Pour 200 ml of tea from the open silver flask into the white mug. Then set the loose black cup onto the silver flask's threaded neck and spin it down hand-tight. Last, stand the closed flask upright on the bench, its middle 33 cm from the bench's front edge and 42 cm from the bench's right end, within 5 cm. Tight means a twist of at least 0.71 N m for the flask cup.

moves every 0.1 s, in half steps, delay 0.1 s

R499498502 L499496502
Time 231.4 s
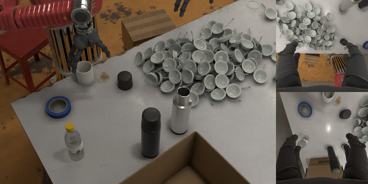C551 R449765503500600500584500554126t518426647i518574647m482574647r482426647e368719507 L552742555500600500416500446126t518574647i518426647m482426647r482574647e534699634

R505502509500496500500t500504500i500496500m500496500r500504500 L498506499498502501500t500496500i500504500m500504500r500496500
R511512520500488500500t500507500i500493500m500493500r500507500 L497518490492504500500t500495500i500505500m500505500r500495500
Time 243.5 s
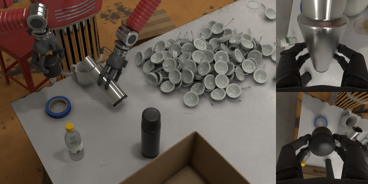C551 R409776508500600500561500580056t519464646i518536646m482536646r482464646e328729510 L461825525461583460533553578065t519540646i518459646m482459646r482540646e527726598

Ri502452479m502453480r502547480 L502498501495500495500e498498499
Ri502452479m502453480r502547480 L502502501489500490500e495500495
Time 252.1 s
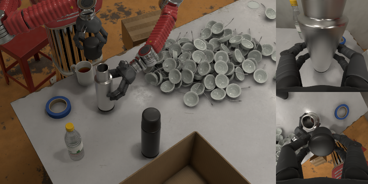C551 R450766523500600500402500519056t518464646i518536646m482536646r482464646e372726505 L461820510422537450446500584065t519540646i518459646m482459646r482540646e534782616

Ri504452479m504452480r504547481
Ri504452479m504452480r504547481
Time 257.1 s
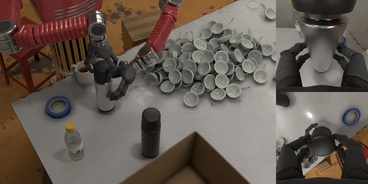C551 R460785509500600500408500540056t519464646i518536646m482536646r482464646e378736504 L461821510423538449445500584065t518540646i518459646m482459646r482540646e534783617

R499502502500614500500i504452479m505452480r505547481 L499490504498488501500i501549482m501549481r501451481
R499502502500618500500i505452479m505453480r505547481e498492501 L499492502500486500500i501549482m501549481r501451481
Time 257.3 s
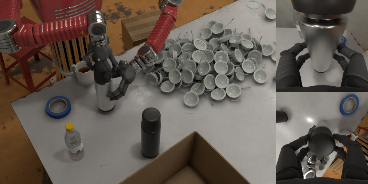C551 R459785509500600500430500572056t519464646i518536646m482536646r482464646e378735504 L461821510424538447443500582065t518540646i518459646m482459646r482540646e534783618

R499502502500618500500i505452479m505453480r505547481 L499492502500484500500i501549482m501549481r501451481
R499502504500620500500i505452479m505453480r505547481 L499492504498484501500i501549483m501549482r501451481
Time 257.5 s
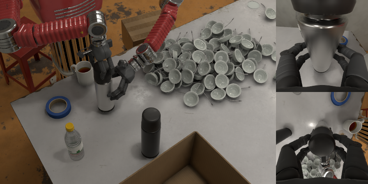C551 R460785509500600500466500594056t519464646i518536646m482536646r482464646e378734505 L461821510427538443439500579065t518540646i518459646m482459646r482540646e535781618

R497506505500616500500t499534488i505452479m505453480r505547481e499498498 L498498507498482501500i501549483m501549482r501451481
R499506502500616500500i505452479m505453480r505547481 L497496505500480500500i501549483m501549482r501451481
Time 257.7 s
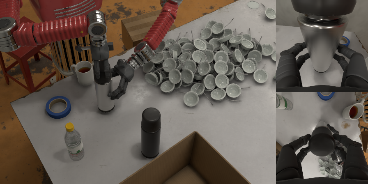C551 R460786509500600500507500600056t519464646i518536646m482536646r482464646e378734505 L461821511430538439434500575065t518540646i518459646m482459646r482540646e536779619

R499506502500616500500i505452479m505453480r505547481e496492501 L495496503500480500500i501549482m501549481r501451481e512466493
R499508502499618498500i505452479m505453480r505547481 L495498503498480501500i501549483m501549482r501451481
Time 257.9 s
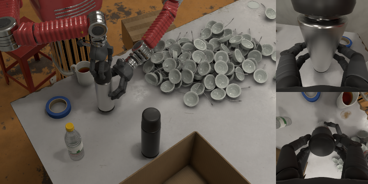C551 R460786509500600500545501589056t519464646i518536646m482536646r482464646e378733505 L460821511435538434429500570065t518540646i518459646m482459646r482540646e538775618

R499508502499620498500i505452479m505453480r505547481 L495500505499480502500i501549483m501549482r501451481e502388444
R500508500501620498500i505452479m505453480r505547481e498494501 L499498504499478502500i501550483m501549482r501451481e499412459
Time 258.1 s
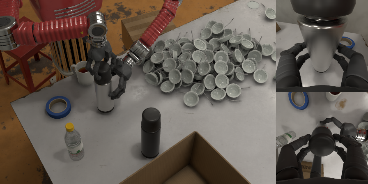C551 R460787509500600499578501563056t519464646i518536646m482536646r482464646e378732505 L460822511439537430424500565065t518540646i518458646m482459646r482539646e539765613

R501512502502618499500i505452479m505453480r505547481e500494500 L499502502499478498500i501550482m501549481r501451481e478408442
R501512504499618498500i505452479m505453480r505547481e498496501 L503502503499478496500i501550482m501549481r501451481
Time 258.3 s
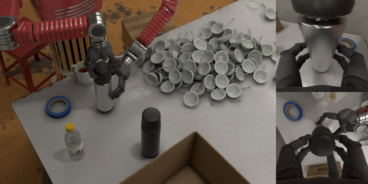C551 R459788509499600500596500526056t519464646i518536646m482536646r482464646e378731505 L459823511444537426420498560065t518540646i518458646m482459646r482539646e537758609

R499510502499620498500i505452479m505453480r505547481e498496501 L501500502499480498500i501550482m501549481r501451481
R498512501499618498500i505452479m505453480r505547481e498496501 L499504502499484498500i501549482m501549481r501451481
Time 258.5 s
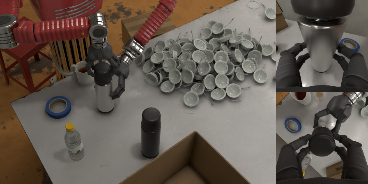C551 R459789509500600500599500485056t519464646i518536646m482536646r482464646e378730505 L460824511450537422416499554065t518540646i518459646m482459646r482539646e535752604

R501510502500618500500i505452479m505453480r505547481e498498501 L501504504499486498500i501549482m501549481r501451481
R499508502500618500500i505452479m505453480r505547481e498496501 L502502501499488498500i501550482m501549481r501451481
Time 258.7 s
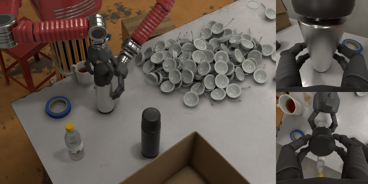C551 R460790509500600500585500447056t519464646i518536646m482536646r482464646e378730505 L460825511454537420413500549065t518540646i518458646m482459646r482539646e533750602

R497506503499620498500i505452479m505453480r505547481e498494501 L499500502i501549482m501549481r501451481
R497506503500618500500i505452479m505453480r505547481 L499500502500494500500i501549482m501549481r501451481
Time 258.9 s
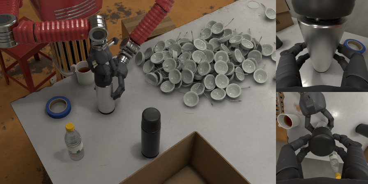C551 R460791509500600500556500417056t519464646i518536646m482536646r482464646e377729505 L460825511457538418411500546065t518540646i518458646m482459646r482539646e532750601

R499508502500618500500i505452479m505453480r505547481 L501502502500496500500i501549482m501549481r501451481
R501508502500618500500i505452479m505452480r505547481e503488503 Li501549482m501549481r501451481
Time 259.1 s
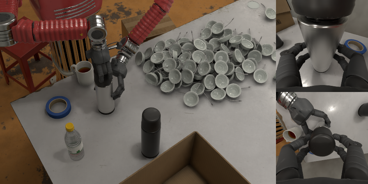C551 R459791509500600500518500402056t519464646i518536646m482536646r482464646e377728506 L460825511458537417411500545065t519540646i518459646m482459646r482539646e532750600

R499508502502620499500i505452479m505452480r505547481e501484504 Li501549482m501549481r501451481
R499508502502620501500i505452479m505453480r505547481 L501502504500500500500i501549482m501549481r501451481
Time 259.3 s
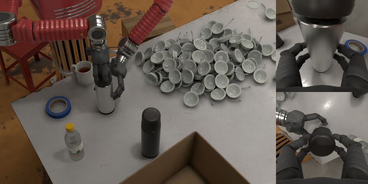C551 R459791509501600499477499403056t519464646i518536646m482536646r482464646e377726506 L460825511459537417410500545065t519540646i518458646m482459646r482539646e532750600

R499508502502620501500i505452479m505453480r505547481 Li501549482m501549481r501451481
R499508502500608500500i505452479m505453480r505547481 Li501549482m501549481r501451481
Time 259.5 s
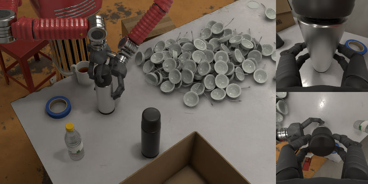C551 R459791509500600500439500421056t519464646i518536646m482536646r482464646e378725506 L460825511459537417411500545065t519540646i518458646m482459646r482539646e532750600

R499508502500588500500i505452479m505452480r505547481e501494502 Li501549482m501549481r501451481
R499506502502562501500i505452479m505452480r505547481e503490503 Li501550482m501550482r501452482
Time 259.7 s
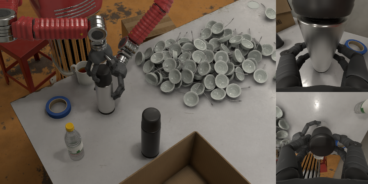C551 R459791509500600499415500447056t518464646i518536646m482536646r482464646e378724507 L460825511458537418411500546065t519539646i518458646m482458646r482539646e532750601

R499506502502536501500i505452479m505452480r505547481 Li501550481m501550481r501452482
Ri505452479m505452480r505547481 Li501551481m501549482r501454483
